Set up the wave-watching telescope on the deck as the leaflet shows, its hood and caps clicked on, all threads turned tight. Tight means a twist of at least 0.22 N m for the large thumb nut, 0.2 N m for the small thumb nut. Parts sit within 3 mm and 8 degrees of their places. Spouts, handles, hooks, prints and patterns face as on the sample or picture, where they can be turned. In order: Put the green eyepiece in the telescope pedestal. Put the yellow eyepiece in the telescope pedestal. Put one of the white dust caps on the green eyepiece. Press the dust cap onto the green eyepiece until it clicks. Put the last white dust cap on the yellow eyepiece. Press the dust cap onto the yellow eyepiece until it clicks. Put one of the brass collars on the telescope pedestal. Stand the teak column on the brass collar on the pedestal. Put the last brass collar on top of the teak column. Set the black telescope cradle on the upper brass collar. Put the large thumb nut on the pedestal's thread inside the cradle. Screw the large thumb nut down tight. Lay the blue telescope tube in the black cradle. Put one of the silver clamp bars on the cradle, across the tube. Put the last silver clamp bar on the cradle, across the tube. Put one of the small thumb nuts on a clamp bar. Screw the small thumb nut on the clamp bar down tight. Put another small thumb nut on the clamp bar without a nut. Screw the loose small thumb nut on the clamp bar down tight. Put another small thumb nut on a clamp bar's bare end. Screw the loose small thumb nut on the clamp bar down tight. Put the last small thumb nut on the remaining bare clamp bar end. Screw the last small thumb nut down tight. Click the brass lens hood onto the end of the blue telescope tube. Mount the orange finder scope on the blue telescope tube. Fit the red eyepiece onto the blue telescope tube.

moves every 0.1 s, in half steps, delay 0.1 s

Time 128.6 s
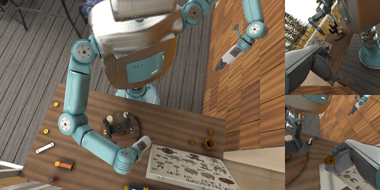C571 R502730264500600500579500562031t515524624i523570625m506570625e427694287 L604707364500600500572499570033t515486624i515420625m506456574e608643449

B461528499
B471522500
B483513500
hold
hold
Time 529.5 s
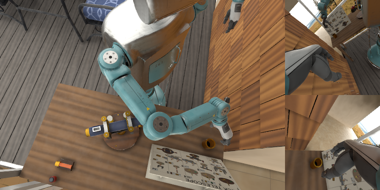C571 R596726278499600500556501417072t515503625i524591625m506590625e514665275 L621707428500600500497500600033t515486624i515420625m506456574e568633486

hold
R500502500 L500502500
R500512500e496542500 L500510500e496528506
R500528500e494588501 L500526500e493558508
R500548500e493616503 L502542499e494576505
R501556497e494620507 L501554497e495576502
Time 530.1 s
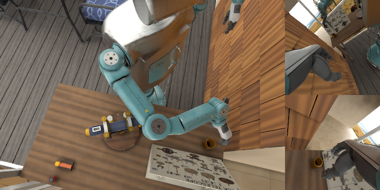C571 R596728278499600500556501417072t515503625i524591625m506590625e513673275 L621709428500600500497500600033t515486624i515420625m506456574e567638487

R500552500e497606508 L502552499e496568500
R500546500500500500500e500592509 L500546500e495558498
R501540502e501582508 L498540501e494552496
R500540500e503586512 L498540501e494552496
R500536500e505588515 L500536500e491552495
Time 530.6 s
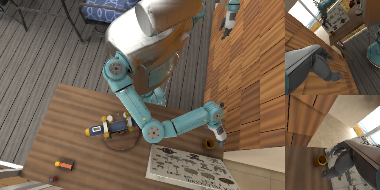C571 R596742278499600501556501417072t515503625i524591625m506590625e512700277 L621723427500600500497500600033t515486624i515420625m506456574e566655487

R500524500e506584519 L500524500e490548493
R498508501e506556519 Le492530497
Re503524512
hold
R500502500
